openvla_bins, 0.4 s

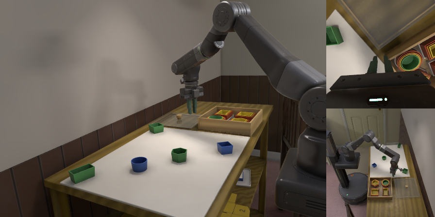R 147 13 1274, 7 97 23, 87 -17 45, 18. Base. Camera 1243, -6 -97 -24

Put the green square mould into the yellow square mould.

54 136 123 128 127 128 42 128 128 128
